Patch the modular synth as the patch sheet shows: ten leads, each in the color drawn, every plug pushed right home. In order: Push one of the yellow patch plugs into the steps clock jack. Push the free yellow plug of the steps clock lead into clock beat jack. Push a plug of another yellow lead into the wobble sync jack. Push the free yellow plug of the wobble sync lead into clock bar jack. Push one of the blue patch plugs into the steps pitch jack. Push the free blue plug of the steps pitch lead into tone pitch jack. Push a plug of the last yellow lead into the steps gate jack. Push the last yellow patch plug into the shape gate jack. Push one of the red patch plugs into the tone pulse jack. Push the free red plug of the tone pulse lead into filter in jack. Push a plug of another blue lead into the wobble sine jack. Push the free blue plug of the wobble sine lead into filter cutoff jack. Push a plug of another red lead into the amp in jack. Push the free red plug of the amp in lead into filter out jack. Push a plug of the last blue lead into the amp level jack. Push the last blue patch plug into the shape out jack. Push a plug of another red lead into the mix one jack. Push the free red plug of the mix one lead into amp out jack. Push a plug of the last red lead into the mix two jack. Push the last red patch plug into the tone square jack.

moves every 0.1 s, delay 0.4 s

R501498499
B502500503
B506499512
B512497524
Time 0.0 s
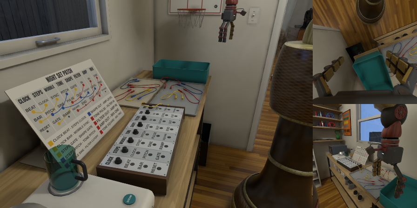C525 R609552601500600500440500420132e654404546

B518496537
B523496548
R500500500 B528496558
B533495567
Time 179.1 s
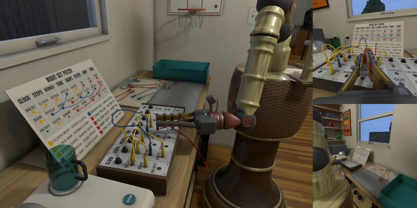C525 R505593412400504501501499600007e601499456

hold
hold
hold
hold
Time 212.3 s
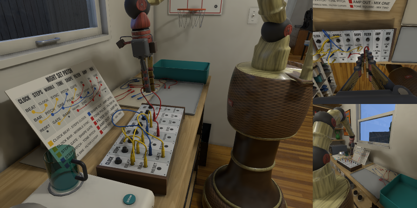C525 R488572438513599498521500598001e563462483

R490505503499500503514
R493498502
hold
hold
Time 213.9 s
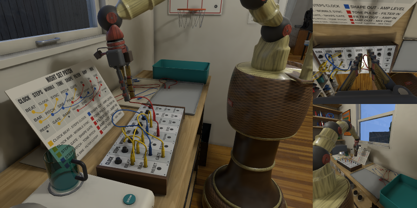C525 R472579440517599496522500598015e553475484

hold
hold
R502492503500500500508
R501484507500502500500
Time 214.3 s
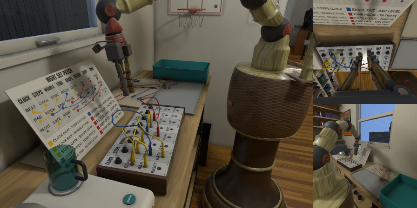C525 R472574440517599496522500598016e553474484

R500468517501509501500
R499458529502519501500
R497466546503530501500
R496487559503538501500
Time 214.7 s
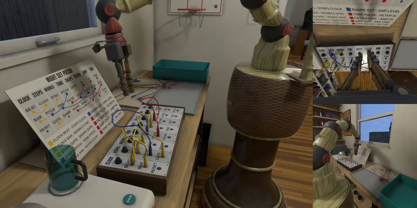C525 R472572441517599496522500597015e554473484

R495510565504542501500
R494521564504542501500
R495527562504542501500
R496526562504543501500
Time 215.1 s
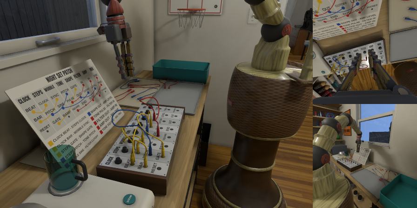C525 R470560458513599494558498582024e558462494

R497526562505543501500
R496526563505542502500
R496526563505542502500
R496527562505542501500
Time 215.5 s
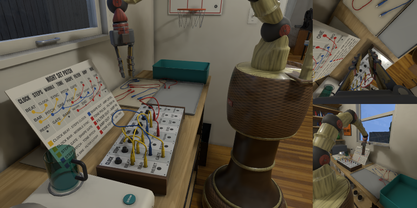C525 R466571483507599493594495534023e558460507

R495530559504540501500
R496535555504535501500
R498537541503523501500
R499535525502511501500
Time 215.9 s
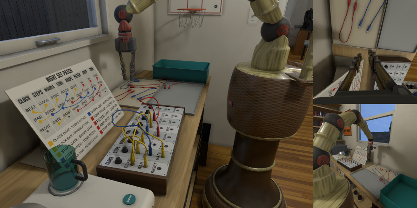C525 R464581506503600496598497481023e556462515

R500525510502504501500
R501514502
R501504499
hold
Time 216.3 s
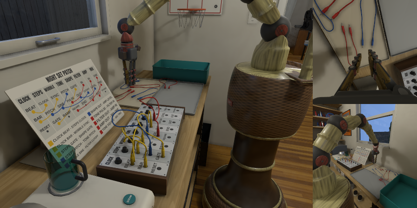C525 R462596525501600499582498442023e552469524

hold
hold
hold
hold
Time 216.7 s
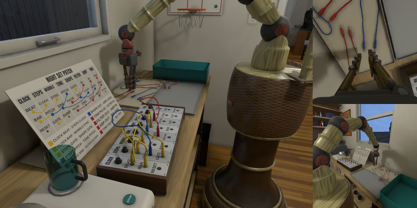C525 R462602527500600500581500441023e550473525

R501498499
hold
R501499499
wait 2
R504502505
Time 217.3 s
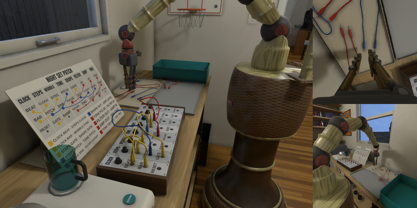C525 R462602527500600500581500441024e549473525

R508507510
R513517517
R515524521499501501500
R513527518
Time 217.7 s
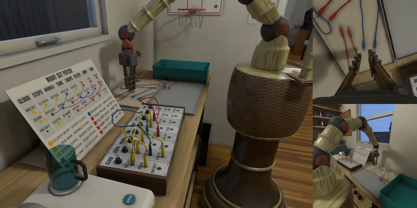C525 R462602527500600500581500441024e549473525

R508522510
R503514503
R502508500
R501502500
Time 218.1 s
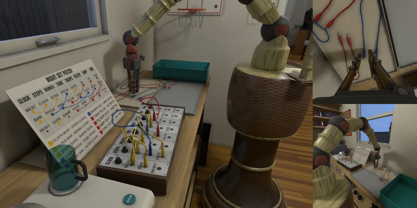C525 R466610534500600500580500440024e549475528

hold
hold
R501500500500500500476
hold
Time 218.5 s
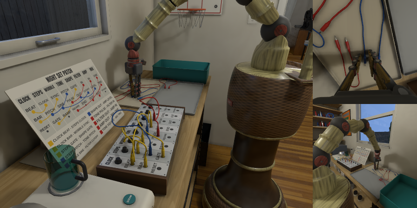C525 R467616535500600500580500440023e548478530

hold
hold
hold
hold
R502499500
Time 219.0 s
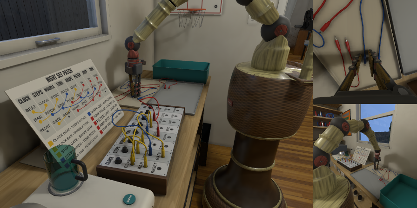C525 R467616535500600500580500440023e548478530

hold
hold
hold
hold
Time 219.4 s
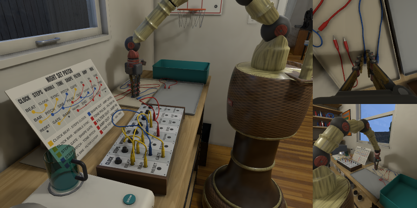C525 R467616535500600500580500440008e548478530

hold
R501490500
R501479500
R500458500
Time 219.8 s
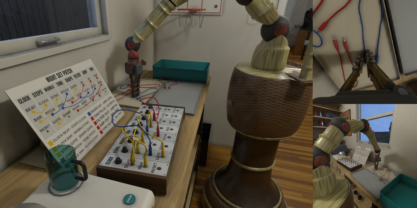C525 R467616535500600500580500440008e548478530

R501443500
R501432500500499500500
R502431499501498499500
R501431498502496499500
R502432497502494499500
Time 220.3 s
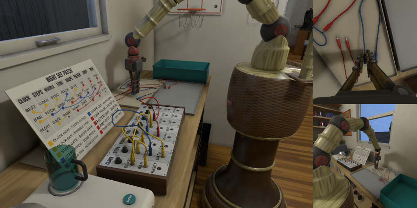C525 R467609535500600500580500440008e551473529

R502432497503492500500
R503432497504491500500
R504431495505489500500
R504432494505488500500
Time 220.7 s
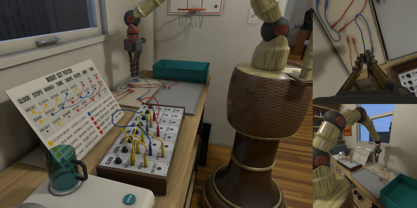C525 R468582535499600501582501443008e559459528

R505432494505486500500
R505432493506485500500
R506433491507483500500
R508435489508482500500
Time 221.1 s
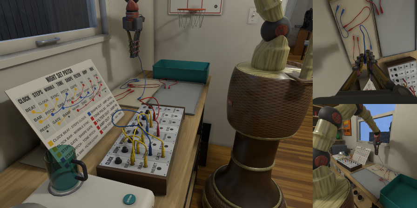C525 R469555533498600506589504454008e569447525

R511441484508482500500
R514448480507483500500
R518461474507482500500
R520472471507482500500
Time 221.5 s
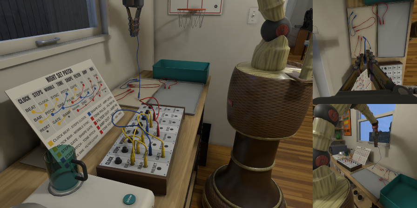C525 R470528530495599513596508474008e578438522

R523485467507482500500
R524492464507483500500
R527497459507483500500
R530498455506482500500
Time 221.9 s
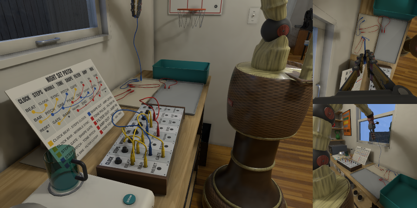C525 R477506521489597523599510504008e591430515

R533499450506482500500
R535498449506483500500
R536498447506483500500
R536499447506484500500
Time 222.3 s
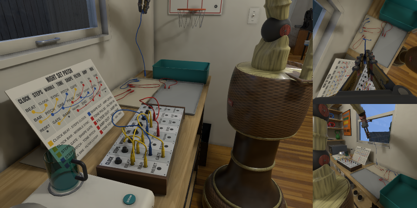C525 R486503507483594529596509526008e600426512

R535499447505485500500
R534499449504487499500
R530498455503489499500
R525499463503491499500
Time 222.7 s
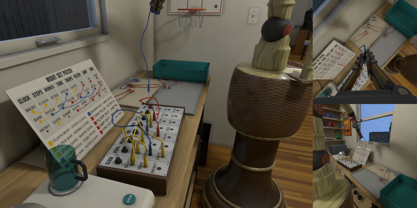C525 R500503486474591533586507550008e612423507

R521499470502493500500
R518499474502494500500
R517498477501495500500
R515498480
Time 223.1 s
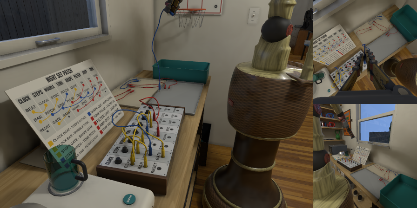C525 R515503463466588534574502568008e620422503

R511498486500499500500
R506499493
R503499498
hold
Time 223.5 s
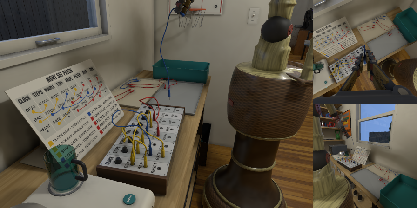C525 R522503453464587534568500573008e621422501

hold
hold
R501498501
R501498502
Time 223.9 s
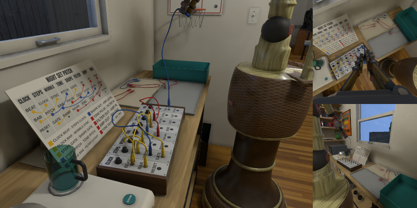C525 R524503449463587534568500574008e622422500

hold
hold
R501498502
hold
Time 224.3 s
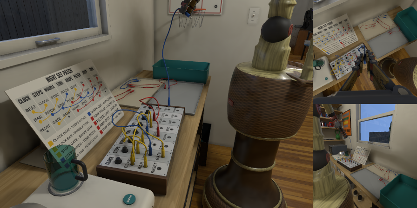C525 R525503449463587534568500574008e622422500

hold
hold
hold
hold
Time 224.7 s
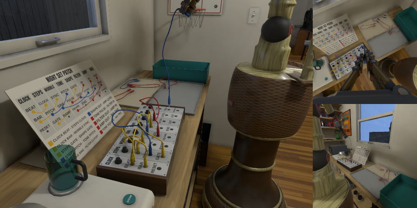C525 R524503449463587534568500574008e622422500

hold
hold
hold
hold
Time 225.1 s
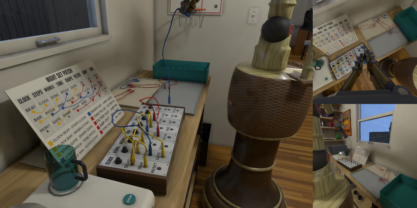C525 R524503449463587534568500574008e622422500

hold
hold
hold
hold
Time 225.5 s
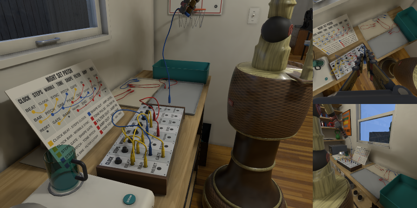C525 R524503449463587534568500574008e622422500

hold
hold
hold
hold
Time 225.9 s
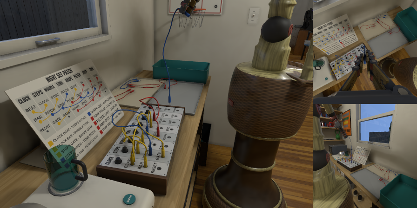C525 R524503449463587534568500574008e622422500

hold
hold
hold
hold
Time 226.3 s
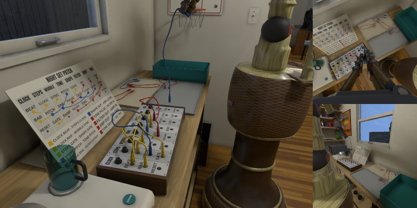C525 R524503449463587534568500574008e622422500

hold
hold
hold
hold
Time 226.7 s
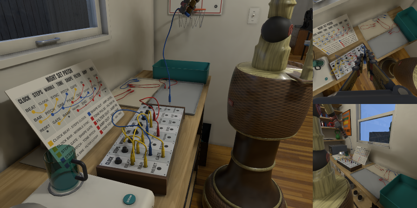C525 R524503449463587534568500574008e622422500

hold
hold
R501503499
R500509494
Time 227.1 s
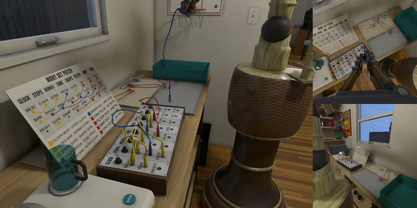C525 R524503449463587534568500574008e622422500

R496519481
R492526466500499500500
R488530451502497503500
R486528442503494508500
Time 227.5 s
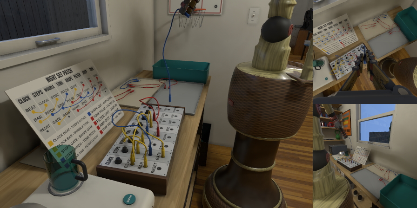C525 R524505448463587534568500574008e621422499

R486525438506489516500
R486524439508485522500
R486529444509482526500
R485537450510481527500
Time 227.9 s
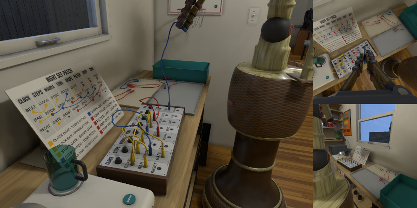C525 R520515432461585535566500575008e614427489

R486550465511481527500
R487559479511481526500
R489565491510481526500
R491566497510481526500
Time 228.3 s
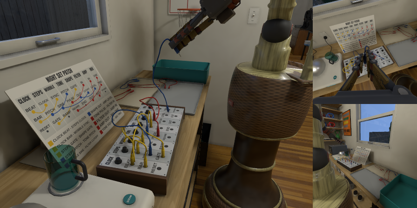C525 R514528408431565533549507587008e611437470

R491567500511481525500
R490567500510483523500
R489565501506488516500
R490560503503493508500
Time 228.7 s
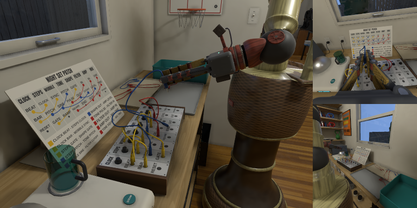C525 R509552399407531520523506597008e608454455

R493545504501496503500
R498530503
R500516503
R501508502
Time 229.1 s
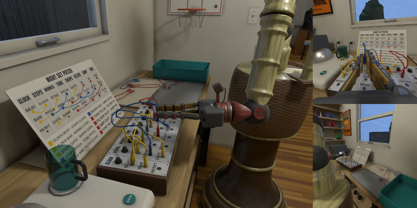C525 R504580398400502503503499600008e599483443

R501503502
hold
hold
hold
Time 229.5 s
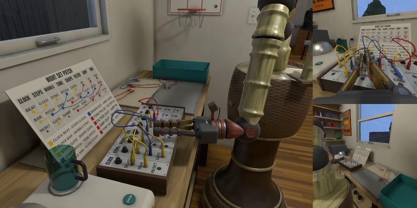C525 R502592399400501500500498600008e595496439

hold
hold
hold
hold
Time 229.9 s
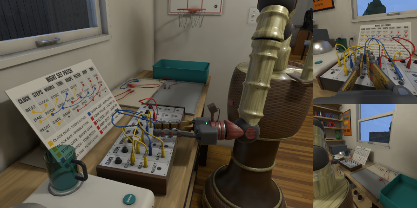C525 R503593399400501500500498600008e594497439

hold
hold
hold
R500502500500501501500
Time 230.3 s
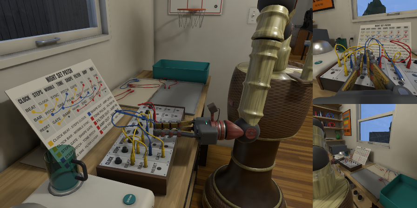C525 R503593399400501500500498600008e594497439

R500505499
R501506499
R501504501
R501504502
R501505502
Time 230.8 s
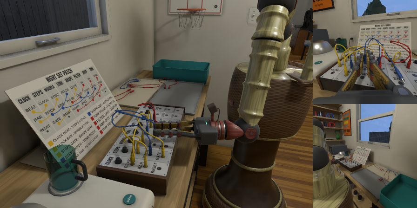C525 R502593399400501501501498600008e594498439

R501506501
R501508500
R501508500
R501508500
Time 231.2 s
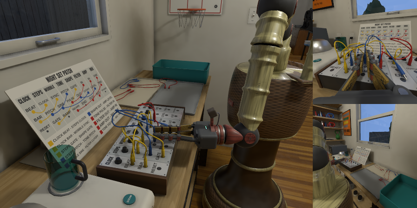C525 R502597398400500501501498600008e594502438

R501511501
R501512501500499499500
R501510501
hold
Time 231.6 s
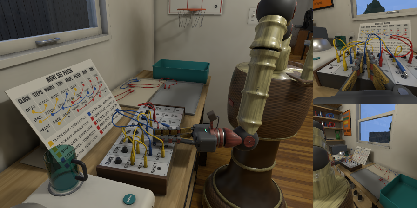C525 R502599398400499502502498600008e594504437

hold
R501504501
R501500501500499497510
R501499501500499497509
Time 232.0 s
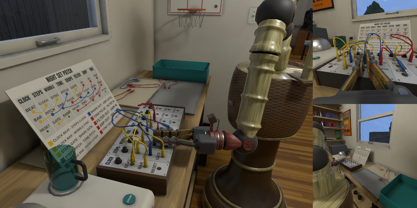C525 R502600398400497502502498600008e593507437

hold
R502497501500500499500
hold
hold
